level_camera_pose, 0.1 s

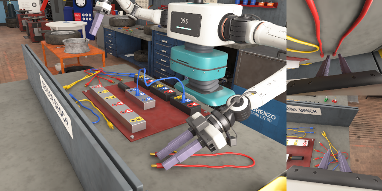R -275 205 1308, -40 89 -21, -46 0 89, 30. L 63 437 534, -82 52 -24, 28 0 -96, 35. Base. Camera 1342, 0 41 91, 100 -1 0
R431551577460589479454500589030 L516609383418552476528500404035 B500500500

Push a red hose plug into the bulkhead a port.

L516612383418553478526500403000
